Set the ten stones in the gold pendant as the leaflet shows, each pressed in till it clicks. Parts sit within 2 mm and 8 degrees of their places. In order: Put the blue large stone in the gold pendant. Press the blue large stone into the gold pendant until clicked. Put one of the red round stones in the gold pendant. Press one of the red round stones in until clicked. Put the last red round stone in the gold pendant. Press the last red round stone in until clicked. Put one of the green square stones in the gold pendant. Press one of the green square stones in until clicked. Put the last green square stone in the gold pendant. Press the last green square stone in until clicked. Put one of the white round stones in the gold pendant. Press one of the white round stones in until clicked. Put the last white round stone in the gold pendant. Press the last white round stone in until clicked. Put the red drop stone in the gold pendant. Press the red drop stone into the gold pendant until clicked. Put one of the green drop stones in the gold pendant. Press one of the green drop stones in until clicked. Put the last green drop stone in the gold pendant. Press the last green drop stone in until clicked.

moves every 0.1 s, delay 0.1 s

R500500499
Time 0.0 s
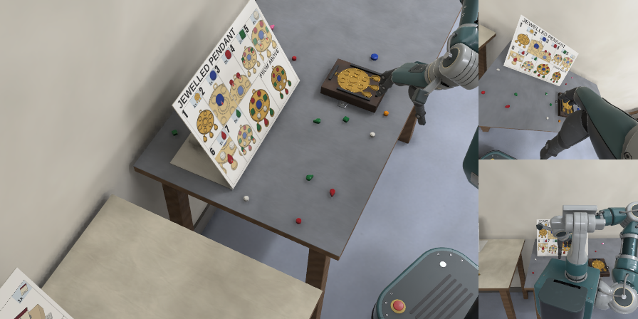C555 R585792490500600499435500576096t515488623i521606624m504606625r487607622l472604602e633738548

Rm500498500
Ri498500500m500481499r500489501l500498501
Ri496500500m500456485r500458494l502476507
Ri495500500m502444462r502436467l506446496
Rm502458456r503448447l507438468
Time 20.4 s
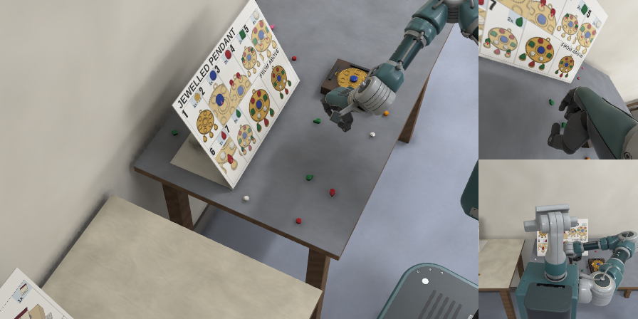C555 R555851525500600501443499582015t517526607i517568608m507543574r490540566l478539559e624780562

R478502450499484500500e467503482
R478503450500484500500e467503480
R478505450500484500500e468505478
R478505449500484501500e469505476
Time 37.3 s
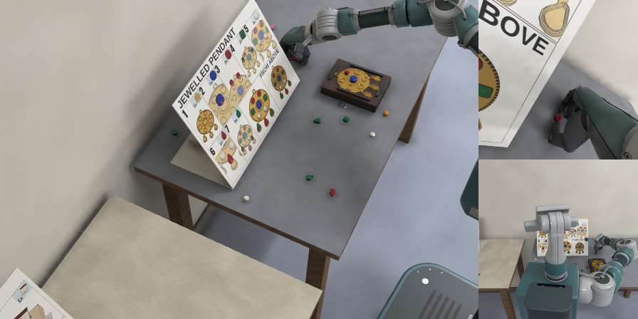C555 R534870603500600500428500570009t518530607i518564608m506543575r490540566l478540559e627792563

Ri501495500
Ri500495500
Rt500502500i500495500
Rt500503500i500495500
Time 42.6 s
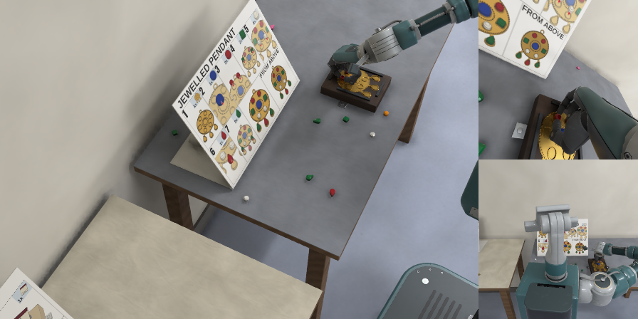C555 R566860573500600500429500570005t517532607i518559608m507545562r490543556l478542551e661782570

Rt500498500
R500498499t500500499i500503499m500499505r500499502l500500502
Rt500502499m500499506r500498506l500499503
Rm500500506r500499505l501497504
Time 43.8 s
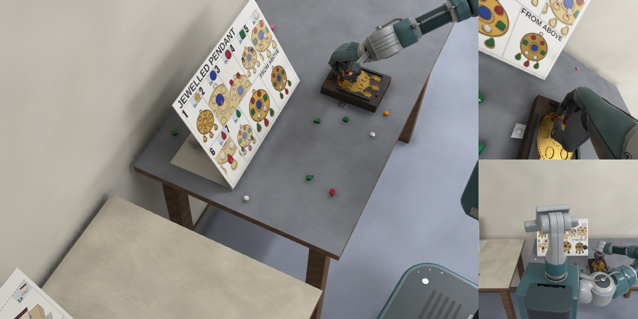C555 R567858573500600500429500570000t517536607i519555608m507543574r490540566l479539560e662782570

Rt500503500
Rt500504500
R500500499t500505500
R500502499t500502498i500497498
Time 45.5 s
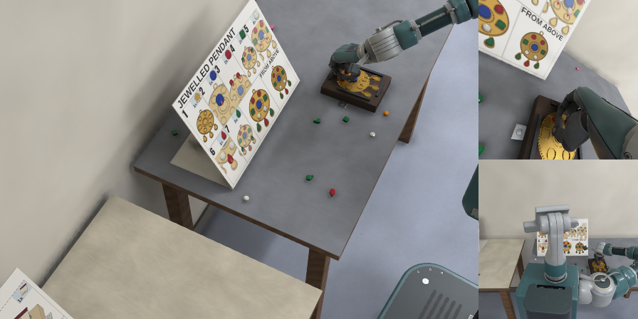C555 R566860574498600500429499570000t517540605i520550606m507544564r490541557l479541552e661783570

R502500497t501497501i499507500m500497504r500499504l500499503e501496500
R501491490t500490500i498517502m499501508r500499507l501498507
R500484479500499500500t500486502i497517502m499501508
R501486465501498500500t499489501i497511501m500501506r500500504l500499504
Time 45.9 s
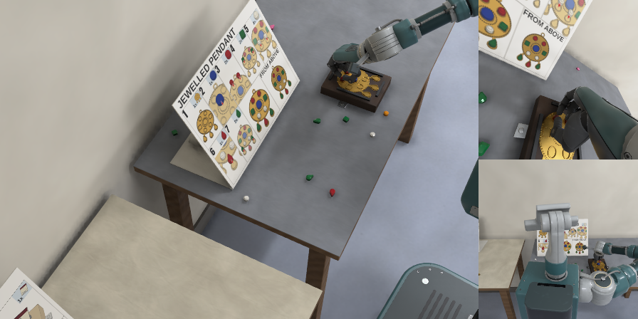C555 R566858571500600500429500570002t518535605i519561607m506543570r491540562l479539557e661781570

R500493455501498500500t500493501l500500502
R499504451500497500500i499501500r500500502e484500500
R499512453500497500500e480502500
R500517463500498500500
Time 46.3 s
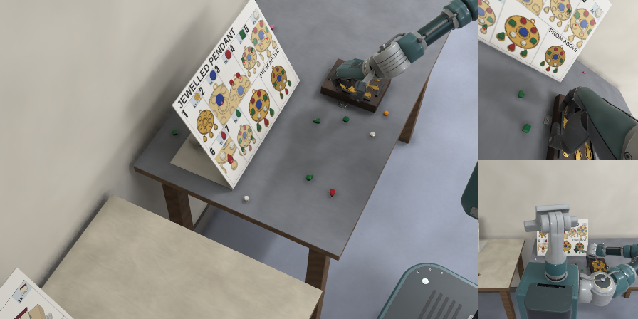C555 R567857552499600500426499567015t518526606i517568607m507543574r491540565l479539560e657781570

R500519474
R500517485499499499500
R500513493
R500508497
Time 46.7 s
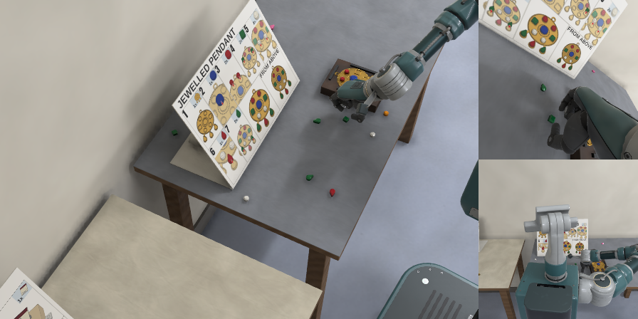C555 R567864543500600500425500566015t518525606i517568608m507543574r491540566l479539560e650784570

hold
R500501499
hold
hold
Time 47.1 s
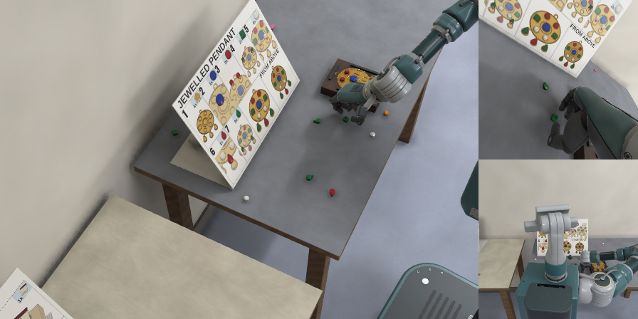C555 R567866543500600500425500566015t518525606i517568608m507543574r491540566l479539560e649786570

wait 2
R500502500
R499504501
R499507500
R500509499
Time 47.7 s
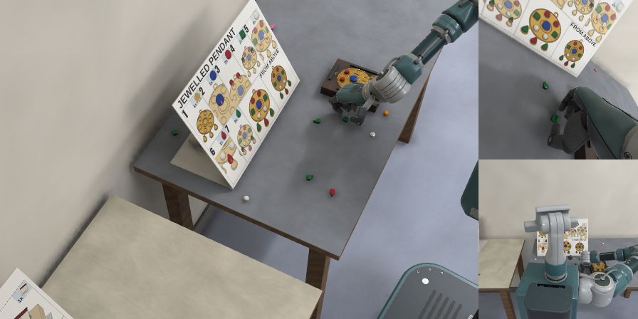C555 R567867543500600500425500566015t518525606i517568608m507543574r491540566l479539560e649786570

R500507499
R500504499
hold
hold
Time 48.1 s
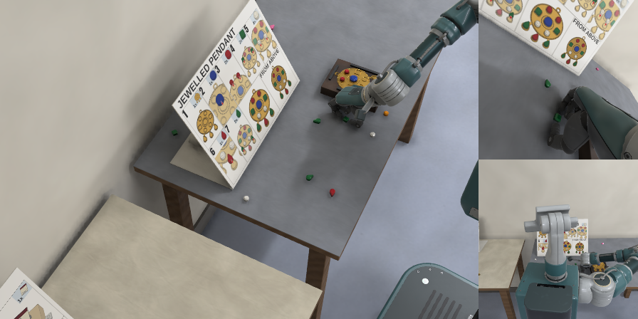C555 R567870543500600500425500566015t518525606i517568607m507543574r491540566l479539560e649788570

hold
Rt500505500i501496500
R500499498
Ri501496501
Rt500502500i500496501
Ri500496500
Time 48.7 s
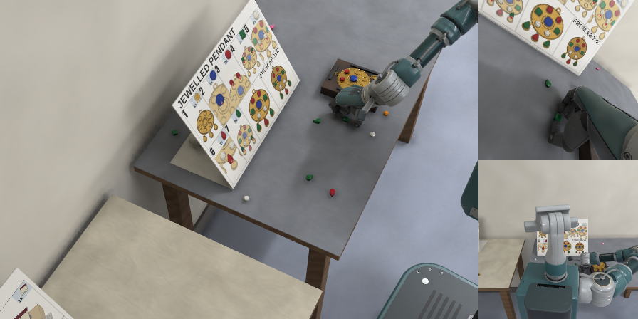C555 R567870543500600500425500566010t518529606i518564607m507543574r491540566l479539560e648788570

Rt500502500i500495500
Rt500503500i501495500
Rt500504500i501495500
Rt500499500i500499500
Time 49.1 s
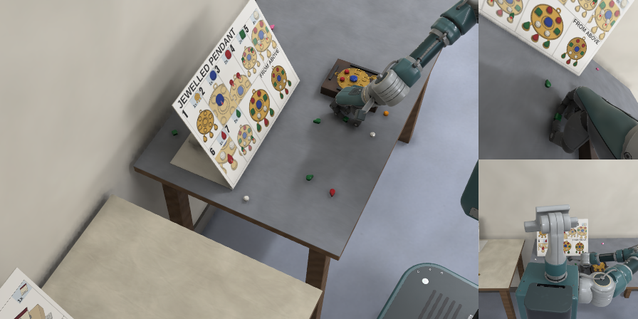C555 R567870543500600500425500566005t518532606i518559608m507543574r491540566l479539560e648788570

Rt500501498i500498498m500500499r499501499l500500499
R501500499t500504497i500496497m500500497r500500497l500500497
Rl501500497
Rm500500497r500500497
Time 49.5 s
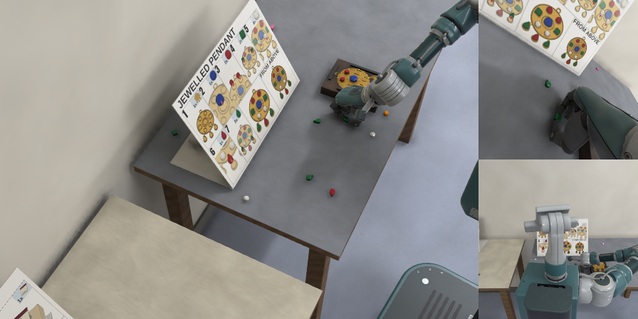C555 R567870543500600500425500566003t518532606i518558607m507543573r490540565l479539559e649788570

Ri501495498m500500497r500500497l501501497
Rm500500497
R500498499m500500497r500500497
R500493499m500500497r500500497l500500498e501493500
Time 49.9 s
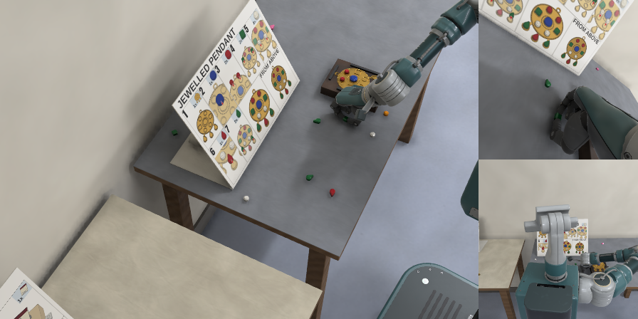C555 R567870543500600500425500566003t518534606i518558608m507544569r490540561l479540555e649788570

R500486500
R501478505501498500500t501503499m500500497r500501498l500500498
R504474514501496500500
R507476528500493500500
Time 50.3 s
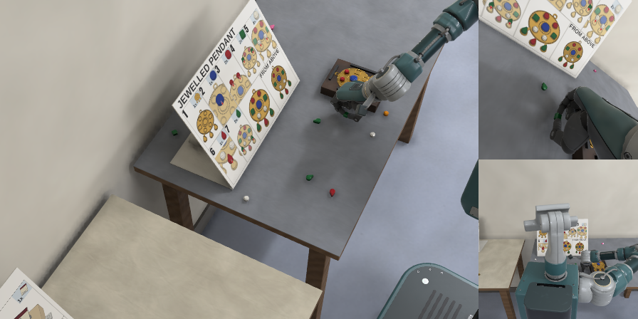C555 R567864544500600500424500565002t518534606i518558608m507544566r491540558l479540553e651784570

R508481539499490500500t500503499m500501498r499501499l500501499
R508491539500490500500
R507500532500492501500
R505505520500495500500r500501499l500501499e511500498
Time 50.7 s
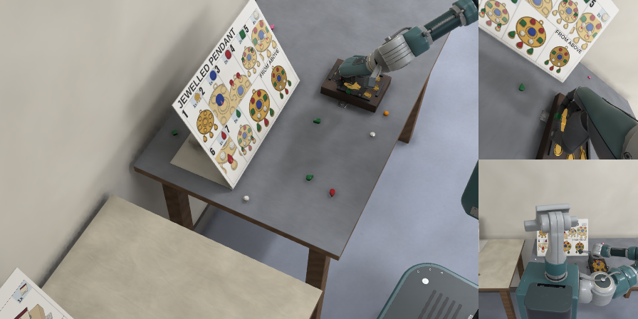C555 R570856560500600500416500555003t518534606i518558608m507544563r490541557l479541552e665781570

R503507511501497500500e503499499
R500504504e501502500
R501503501e500502500
hold
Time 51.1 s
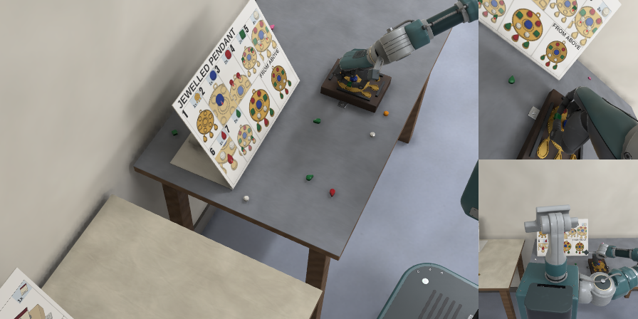C555 R571859566500600500413500550003t518533606i518558608m507545563r490542556l478542551e668781570

hold
hold
R500501499500499500500
R499502499500498500500
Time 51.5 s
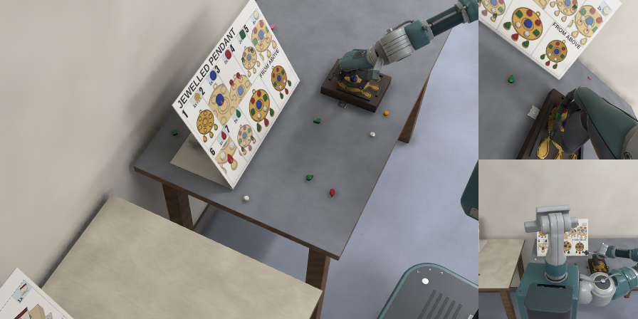C555 R571859566500600500413499550003t518533606i518558608m507545563r490542556l478542551e668781570

R500503499500498500500
R500502499
R500502499
R500503498
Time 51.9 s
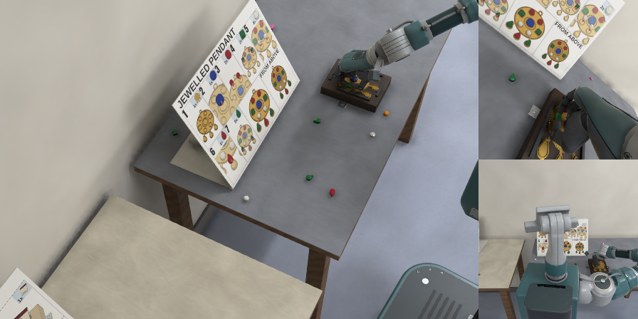C555 R570861567500600500412500548003t518533606i518558608m507545563r490542556l478542551e668782570

hold
hold
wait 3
Rt500502499i500497499
R501500499t500500501i500499500
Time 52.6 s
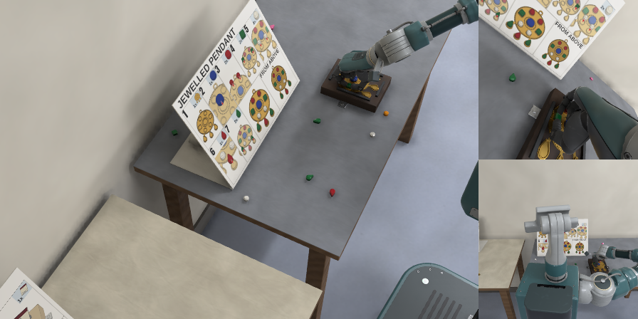C555 R570861567499600500412499548003t518533606i518558608m507545563r490542556l478542551e668782570

R500496499t500499500i500501500
R500493499t500498500i500502500
R500493499t500497500i500503499
R500495499t500498500i500502500
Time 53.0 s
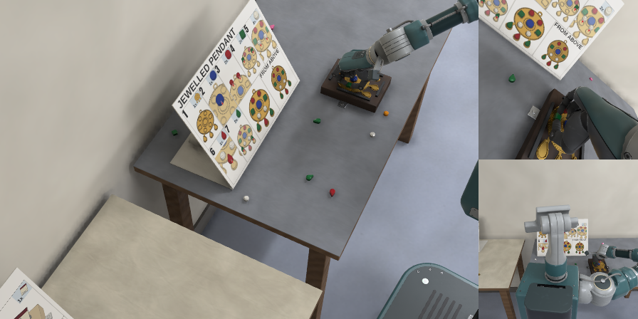C555 R570860567500600500412500548005t518532607i518560608m507545563r490542556l478542551e668781570

R500497499i500502500m500500502r500499501l500499501
R500498499t500501499m500499506r500497503
Rr500499506l501498505
Rm500500506r500499505l500499503
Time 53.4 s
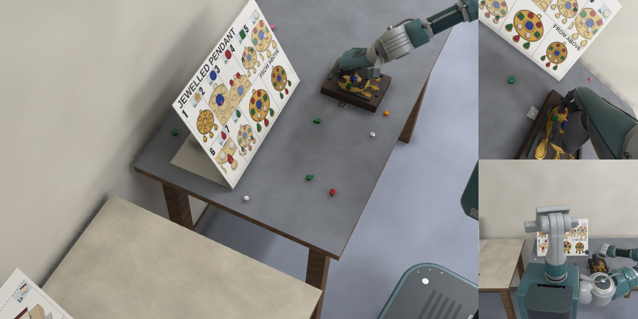C555 R570859567500600500412500548008t518530607i518562608m507545564r490541557l478541551e668781570

Rt499503500i500497500m499500507r500501507l501499507
Rt499505500i500495500r500500505
hold
Rt500503500i500495500m500500501
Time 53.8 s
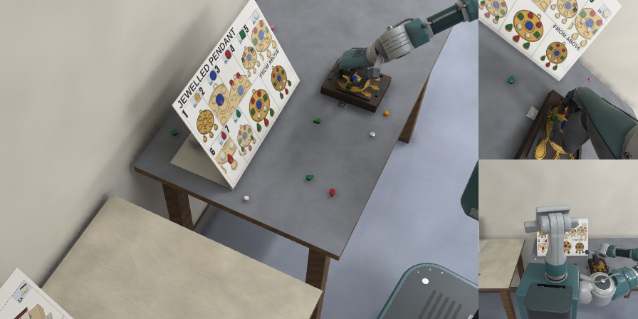C555 R570858567500600500412500548004t517533606i518560608m506543573r490540565l479539558e668781570

Rt500502500i500495500
Ri500495500
Rt500502500i501495499
Rt500503500
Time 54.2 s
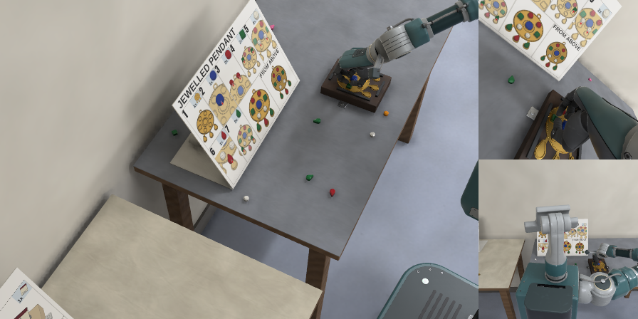C555 R570858567500600500412500548000t517537606i519555608m506543574r490540566l479539559e668781570

hold
R500502499t500504500i500499500
R501505499t500504500
R501506498t501500500
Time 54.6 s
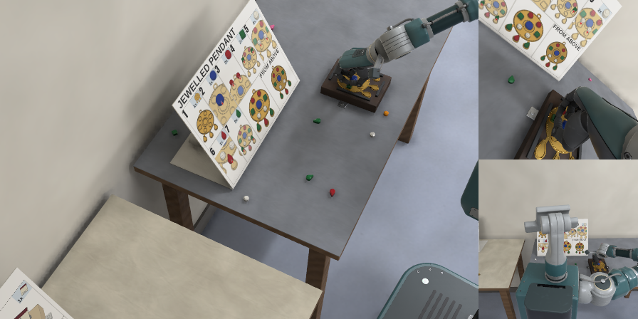C555 R570859567500600500412500548000t517539607i519552608m506543574r490540566l479539559e668781570

R501508498t501505497i501494497m500500499r500500498l500500499
R501510499t502511493i502489493m500500497r500500497l500500497
R501511499t503514491i503486491
R501511499i503487492m500500497r500500497
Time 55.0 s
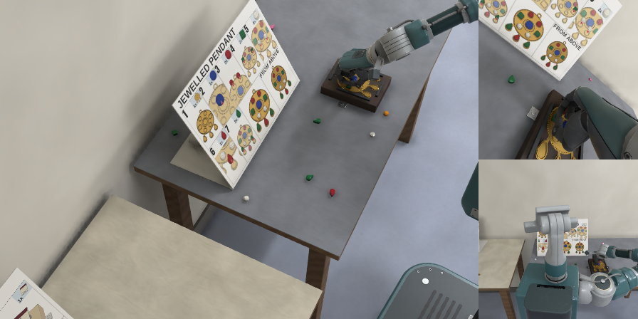C555 R570860567499600500412499548000t517540605i520551606m506543573r490540565l479539558e668782570

R501512498t502514493m500500497r500500497l501501498
Rm500500497l501501498
Ri503488493m500500497r500500497l501501498
Rm500500497l500500498
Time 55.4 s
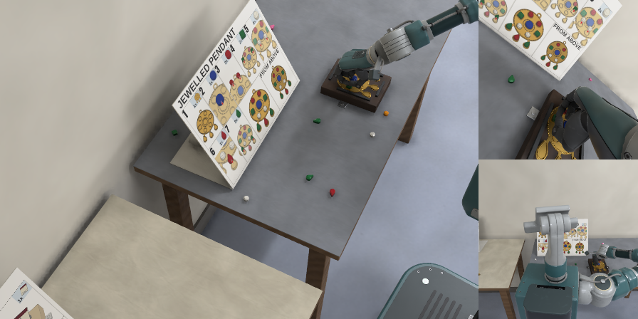C555 R570860567498600501412498548000t517540604i520551605m506543569r490540561l479540555e668782570

Rm500500497r500501497l500500498
R502511499r500500498
R502505499t502508497i501494497m500500501r499500500l500500501
R502497499t501497502i499506501m500501504r500500502l500499504
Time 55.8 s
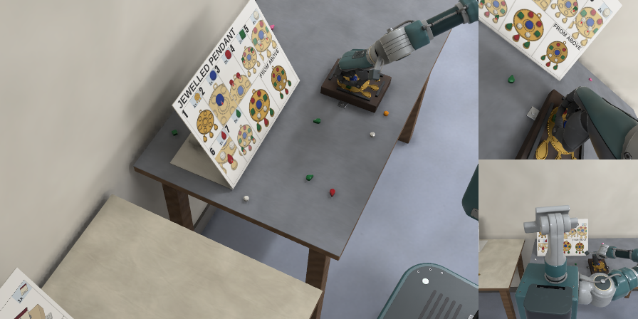C555 R570860567499600500412499548000t517540604i520551605m506544566r491540558l479540553e668782570

R502484499t500489502i498514502m500500504r500500506l500499503
R503469499t500489501i498515502e509487497
R511458499t500490501m500500502r500500504l500500502
R518457501m500500502
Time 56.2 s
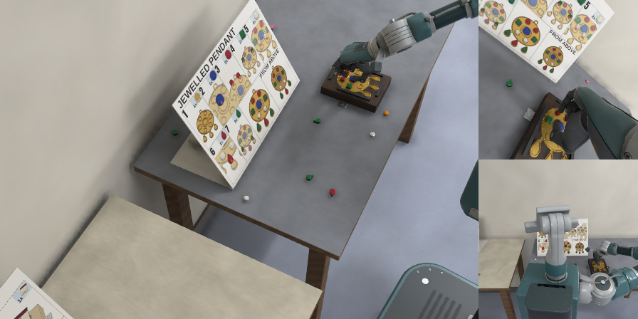C555 R571851567499600500412499548008t517531606i518564608m506544570r490540564l479539556e670779569

R521475502m500500504r500500502
R519496502l500500502
R511503501
hold
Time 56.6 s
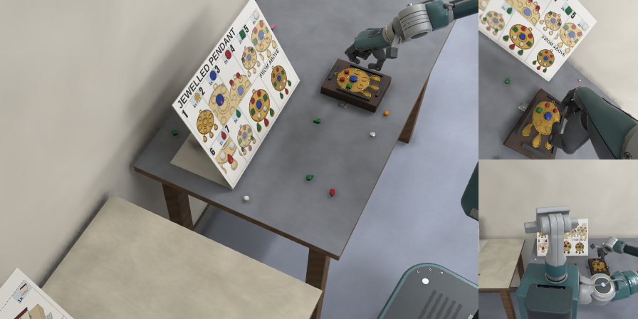C555 R580843569499600500412499548012t518528607i517566608m506544574r490540566l478539559e682779567

R500500498
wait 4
R500500499
hold
hold
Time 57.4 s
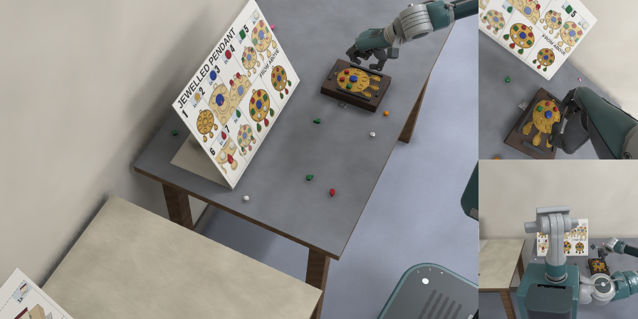C555 R580843569500600500412500548012t518528607i517566608m506544574r490540566l478539559e683779567

R501499499
B500504501
B501510504
B502518507
B503525510
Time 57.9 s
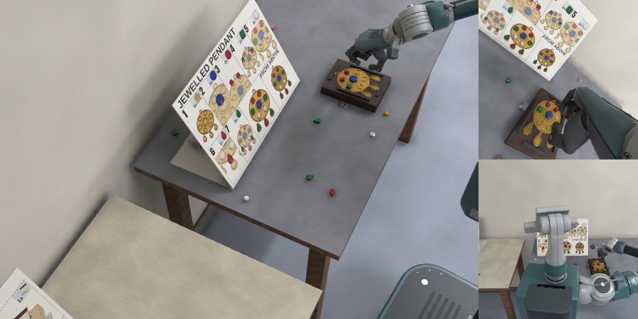C555 R579843568499600500412499548012t518528607i517566608m506544574r490540566l478539559e681779566

B504532512
B505538514
B505544516
B506549519
